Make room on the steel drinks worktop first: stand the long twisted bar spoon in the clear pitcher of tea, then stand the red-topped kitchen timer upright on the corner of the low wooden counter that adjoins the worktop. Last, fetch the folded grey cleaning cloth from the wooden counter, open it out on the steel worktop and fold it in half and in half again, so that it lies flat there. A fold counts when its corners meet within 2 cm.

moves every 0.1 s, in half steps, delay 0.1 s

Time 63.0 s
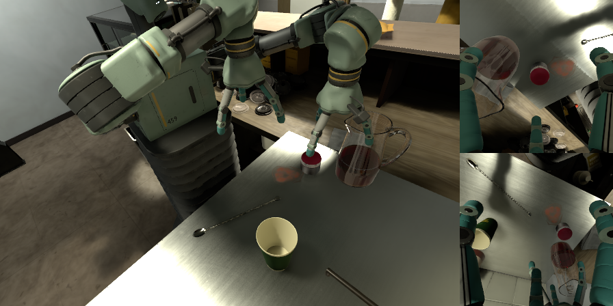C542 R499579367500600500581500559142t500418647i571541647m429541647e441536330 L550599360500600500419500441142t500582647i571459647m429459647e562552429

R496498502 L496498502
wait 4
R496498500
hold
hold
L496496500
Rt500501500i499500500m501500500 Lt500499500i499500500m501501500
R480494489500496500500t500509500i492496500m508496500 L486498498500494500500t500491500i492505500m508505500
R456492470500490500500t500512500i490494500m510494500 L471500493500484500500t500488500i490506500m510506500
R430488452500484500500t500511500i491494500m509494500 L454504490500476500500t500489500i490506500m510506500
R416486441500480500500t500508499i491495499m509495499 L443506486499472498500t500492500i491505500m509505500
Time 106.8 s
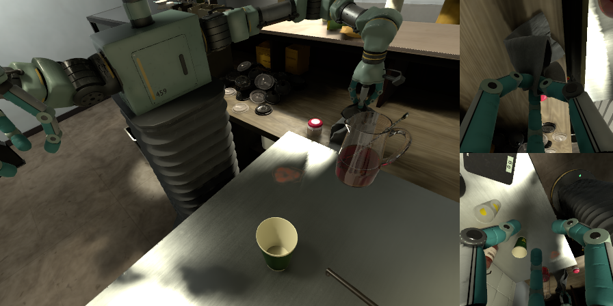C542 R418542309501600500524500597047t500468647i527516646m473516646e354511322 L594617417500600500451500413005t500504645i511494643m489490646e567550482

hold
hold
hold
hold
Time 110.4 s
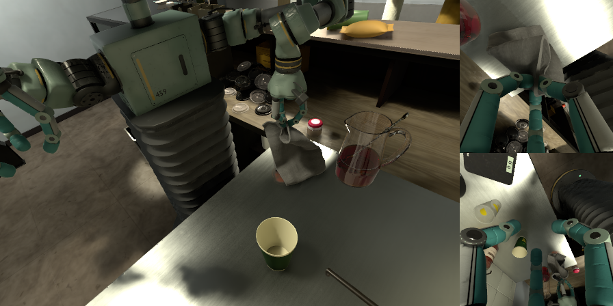C542 R418542308501600500524500597047t500468647i527516646m473516646e354511322 L521601377494600495424492436005t500505645i510494643m488491646e568547435

L437594452492500510500
L437590452491502509500
L437582452493500508500
L438576451
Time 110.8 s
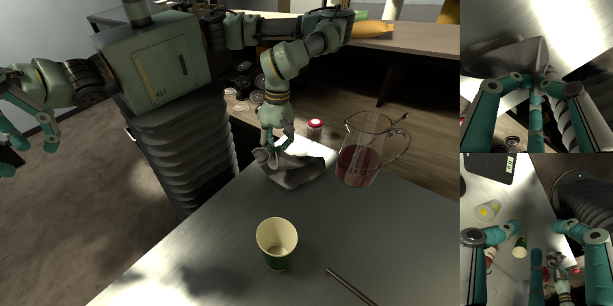C542 R418542308501600500524500597047t500468647i527516646m473516646e354511322 L511616368489599491424486437005t500505645i510494643m488491646e565558425

L438570451495500504500
L438568451
L436564450495500504500
L436564450
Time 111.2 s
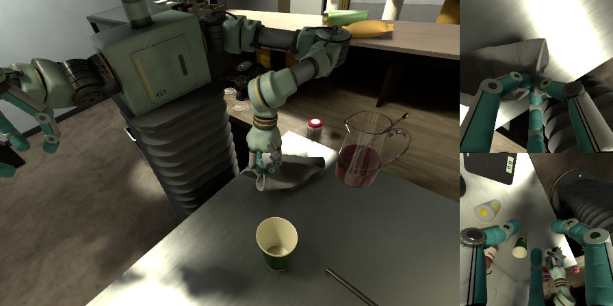C542 R418542308501600500524500597047t500468647i527516646m473516646e354511322 L501627360487599489424483437005t500505645i510494643m488491646e560567415

L436564450495500504500
L436564450
L436564450495500504500
L439560453
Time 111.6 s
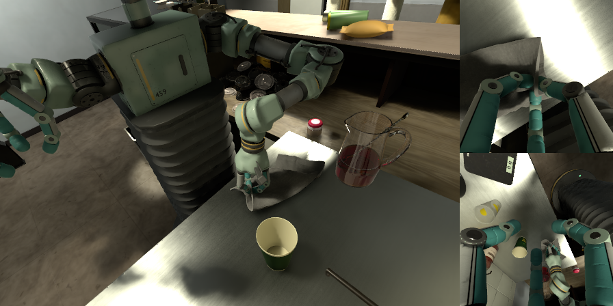C542 R418542308501600500524500597047t500468647i527516646m473516646e354511322 L491638351485598488425481437005t500505645i510494643m488491646e552575406

L455544468
L475524483
hold
Li476514481
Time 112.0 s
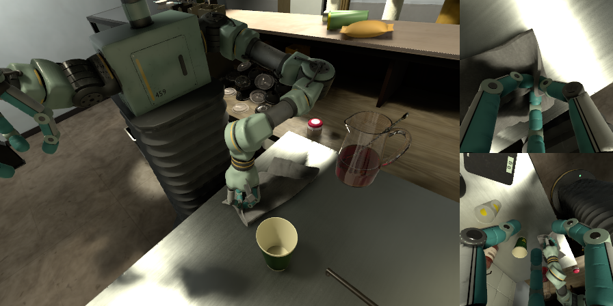C542 R418542308501600500524499597047t500468647i527516646m473516646e354511322 L485643347485598487425480437005t500505646i510494643m488491646e547580401

hold
hold
Rt500503499i497498499m503498499 Lt500479485i479512484m529518477
Rt500511496i487492495m513492495 Lt500497494i493504494m513510490
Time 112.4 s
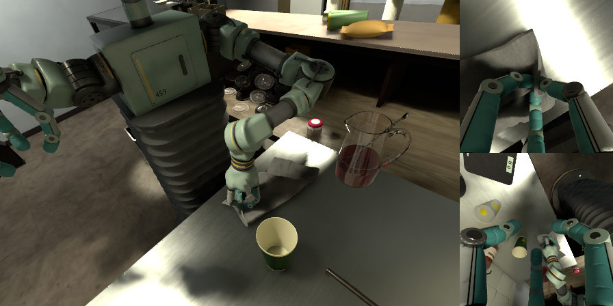C542 R418542308501600500524500597047t500468646i527516646m473515646e355511322 L486643347484598487425480437005t500505646i510494643m488491646e547580401

Rt500504499i496497499m504497499 Lt500517500i509495502m494498499
Rt500511497i486492495m514492495 Lt500521501i516490504m486493501
Rt500496503i506503503m494504503 Lt500525502i517488505m484490502
Rt500496502 Lt500515501i512492503m488493502
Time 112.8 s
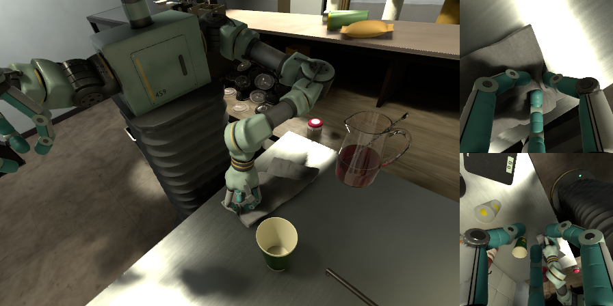C542 R418542308501600500524499597024t500478644i516509643m484509643e354511322 L485644347484598487425480437033t500525646i522488646m479488646e547580401

Lt500506500m492496501
Lt500499500i504497501m495497501
Lm495498501
hold
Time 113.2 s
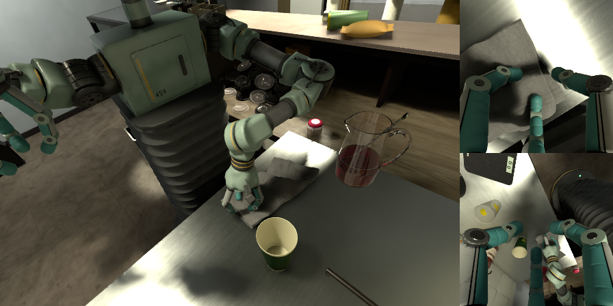C542 R418542308501600500524499597042t500471646i525514647m475515647e354511322 L485643347484598487425480437044t500530646i525485646m474485646e547580401

Li504498501
hold
hold
hold
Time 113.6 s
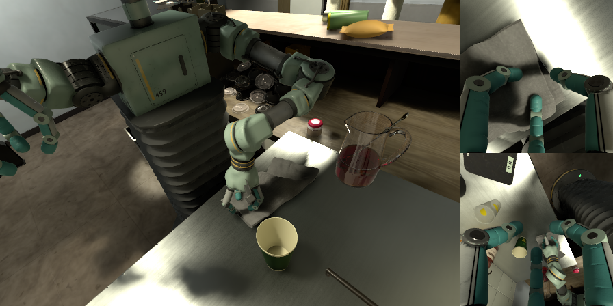C542 R418542308501600500524499597042t500471646i525514647m475515647e354511322 L485643347484598487425480437044t500530646i526485646m474485646e547580401

R506520508498496501500 L502490504
R517560519498488501500 L502472504
R526598528499480503500 L501456502i504499501
R533622534501476502500 L501446502i501500500m499500500
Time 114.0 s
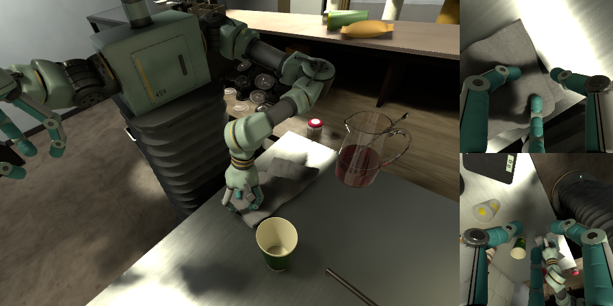C542 R420549310500600500519500598042t500471646i525514647m475515647e355515319 L486641347484598487425479437048t500530646i529483647m471484647e548578401

R533630535500474500500 L500444504i498501499m502501499
R534632537502474499500 L504442509i497501499
R538630540500474500500 L511446519m503501500
R544626544500472500500 L525452535501498497500
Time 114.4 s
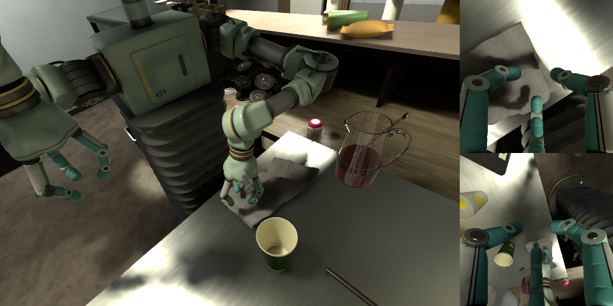C542 R425570315499600500505500600042t500471646i525514647m475515647e357526314 L486632348484598487425479437046t500530646i527484646m473485646e549573401

R553622549499472498500e551548466 L536466552505498496500e530480533
R560618554499472498500 L546480563506496493500
R566612560499474498500 L551494569507496492500
R573606564502474499500 L554502572506496493500
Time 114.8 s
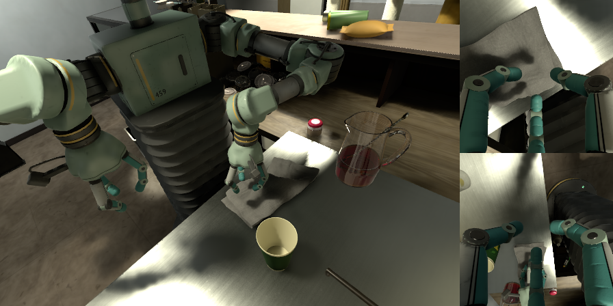C542 R434590322499600499490501600042t500471646i525514647m475515647e366533308 L492628356488599489426483435044t500530646i526485646m474485647e554569407

R579598568502474499500 L554504572506496493500
R582592571502474499500 L553506575507494492500
R586586573500474500500 L553506575507494492500
R589582576499474498500 L553506575508494494500
